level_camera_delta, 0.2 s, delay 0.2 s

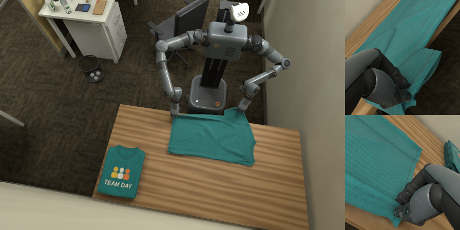R 26 1514 684, 0 100 0, -17 0 -99, 0, tips 16 36 124, 24 51 125, 6 52 126, -13 48 121. L 541 1507 732, -1 100 1, 47 -1 88, 0, tips 16 -38 125, 24 -52 125, 6 -51 126, -13 -47 121. Base. Camera 1557, 0 91 41, 100 0 0

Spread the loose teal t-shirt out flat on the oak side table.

R500492494506500498500t505536482i498477489m500488494r499501500 L496464480499494500500t506462481i498521490m500514493r499500500 B500500500
